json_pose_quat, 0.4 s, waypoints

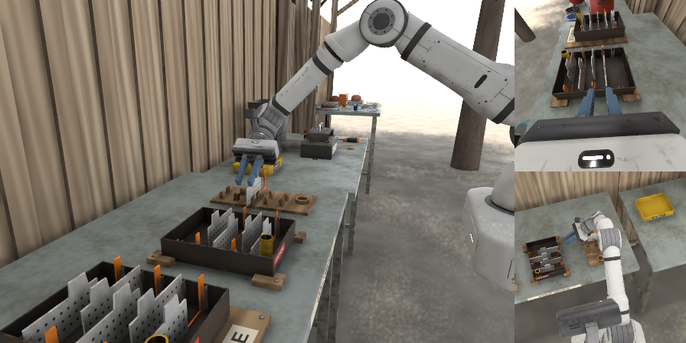R 665 159 115, -9 82 -56, 99 10 -1, 21. Base. Camera 291 877 372, 41 -87 -28, -90 -43 0
{"arm": {"position": [0.665, 0.159, 0.115], "rotation": [0.348, -0.593, -0.657, -0.310], "gripper": 0.021}, "base": [0.000, 0.000, 0.000]}

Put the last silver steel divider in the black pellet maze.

{"arm": {"position": [0.710, -0.001, 0.106], "rotation": [0.353, -0.592, -0.655, -0.311]}}
